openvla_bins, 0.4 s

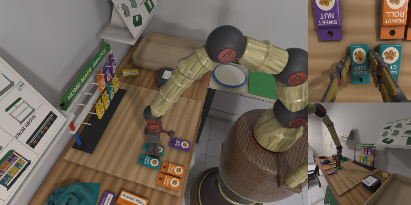R 13 234 1142, 6 67 74, -28 72 -63, 46. Base. Camera 1832, 2 -65 -76

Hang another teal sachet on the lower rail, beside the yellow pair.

127 119 117 128 127 129 86 128 128 128
